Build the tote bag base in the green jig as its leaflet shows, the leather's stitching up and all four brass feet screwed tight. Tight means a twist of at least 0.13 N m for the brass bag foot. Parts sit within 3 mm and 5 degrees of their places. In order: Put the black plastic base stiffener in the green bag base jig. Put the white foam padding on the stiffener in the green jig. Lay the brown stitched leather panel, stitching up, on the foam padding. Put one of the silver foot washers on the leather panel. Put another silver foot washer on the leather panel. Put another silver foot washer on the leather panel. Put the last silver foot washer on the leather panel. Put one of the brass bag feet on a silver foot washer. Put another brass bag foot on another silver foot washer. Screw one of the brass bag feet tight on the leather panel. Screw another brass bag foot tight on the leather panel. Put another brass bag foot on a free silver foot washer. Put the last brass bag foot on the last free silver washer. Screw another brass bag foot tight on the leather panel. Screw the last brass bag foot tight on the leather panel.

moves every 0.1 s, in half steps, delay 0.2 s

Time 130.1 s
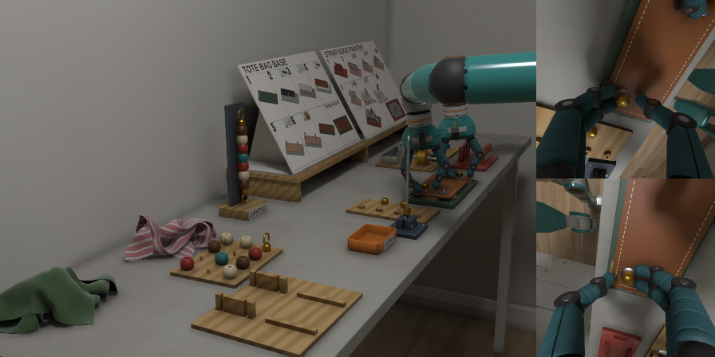C515 R620610651512599497404513526026t500477645i512520645m488519645e667557703 L591610625513599498598487484026t500522645i512479646m488480646e585540552

R502494503503450520500t500506498i500497499m500497499e518482514 L500492500500450519500t500495498i500503499m500503499
R501496502499406510500t500514495i500487496m500486496 L500496500500406507500t500487495i500512496m500513496
R498498501499384503500t500521490i500481493m500480493 L498500501499384503500t500500501i500503500m500503500e501490502
R498500501500380500500t500499501i500500501m500500501 L498500501498380501500t500497500i500504499m500503499
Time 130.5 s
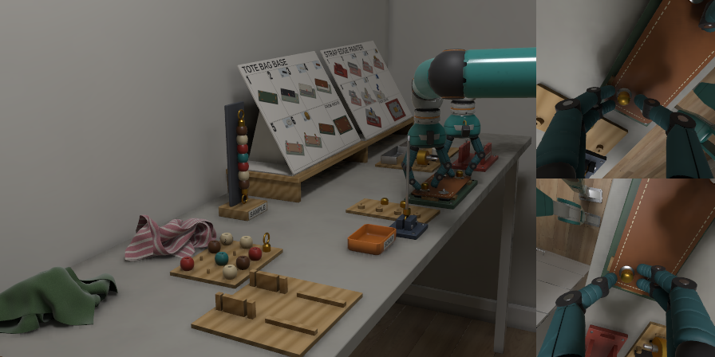C515 R619609651500600500400500490018t500484643i512519646m488519646e670554705 L591609626501600500598499520018t500517643i512481645m488482646e584536552

R497500502498382501500t500491504m500507503 L499500503500380500500t500506503i500497502m500496502
R498500501498380501500t500489504i500508503m500509503 L498502501499380498500t500504501i500498501m500497501
R498500501500380500500t500494502m500504501 L498500501499380498500
R500500500500380500500t500499500i500501500m500501500 L500500500500380500500
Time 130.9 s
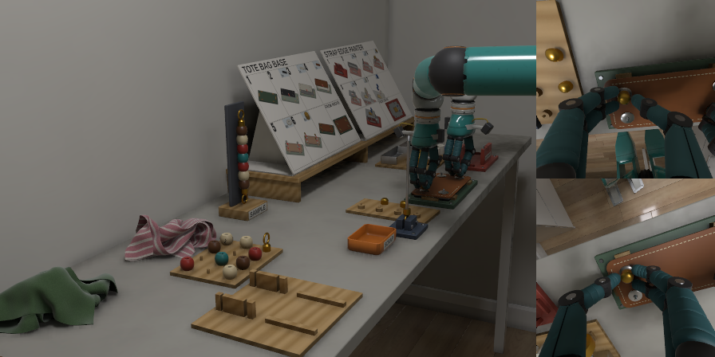C515 R619609652500600500445500416021t500481645i512518646m488519647e670552706 L590609626500600500546500589020t500519645i512482646m488482646e584535552

R500502500500380500500t500501500 L500500500498380501500
R497500499499378503500t500504500i500496500m500495500 L497500499498380501500t500496500i500504500m500504500
R497500499498378501500t500505500e497482502 L497500499500378500500i500505500m500505500
R500500500500380500500t500505500i500496500m500495500 L499502498500380500500t500496500i500505500m500505500
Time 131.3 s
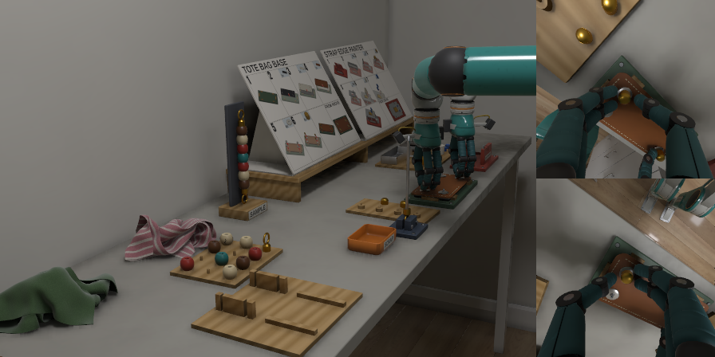C515 R619609652500600500532500405021t500480645i512519646m488519647e669549706 L590609626500600500459500591021t500520645i512482647m488482647e584535552

R499500498501380502500t500505500i500495500m500495500 L499502498499380498500t500496500i500505500m500505500e501492502
R499502498498380501500t500504500m500496500 L500500500499378498500t500496500
R499502498498380501500t500504498i500498499m500497498 L500500500497378499500t500498499i500502499m500502499
R502504499500396500500t500513494i500491496m500490495 L501504497498398501500t500490495i500508496m500508496
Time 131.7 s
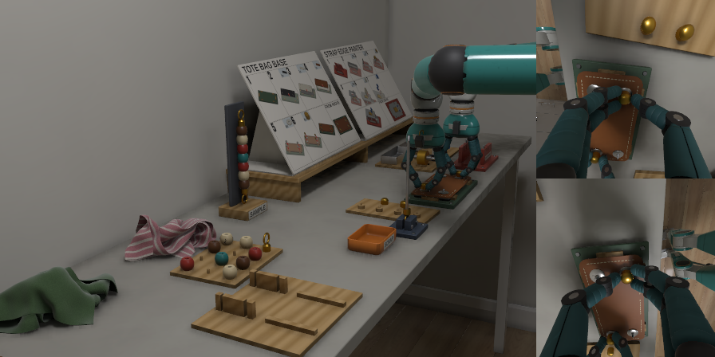C515 R618609651500600500594500466011t500485646i512514647m488513647e668546706 L590609626500600500403500524011t500515645i512487647m488487647e584534552

R500502500500478500500t500521489i500484493m500484493 L499504498500480500500t500483492i500513494m500514494
R500502500500570500500i500486494m500486494 L500502500502568499500t500485493i500510496m500512495
R501500502500612500500t500518491m500487495 L500500500500610500500t500488495m500510496
R501500502502620499500t500514494i500490496m500490496 L500500500500622500500t500487494m500511495
